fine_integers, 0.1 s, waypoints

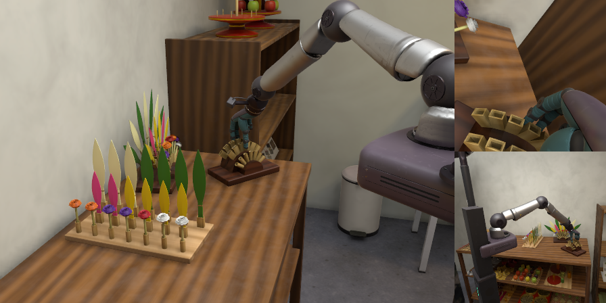R 784 -80 110, 0 0 -100, 99 -14 0, 45, tips 11 19 127, 23 78 127, 2 80 127, -10 40 67, -22 39 59. Base. Camera -320 835 619, 74 -57 -35, -62 -79 -1
78412,-8038,11012,-23744,-20558,88,4477,1121,1890,12721,2342,7777,12713,223,7957,12740,-970,4021,6658,-2154,3946,5924,0,0,0

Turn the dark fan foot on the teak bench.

76058,-6870,14251,-24579,-19630,-797,6214,1362,543,12469,2350,8037,12613,469,8395,12592,-979,4002,6600,-2140,3953,5919,-8,7,3
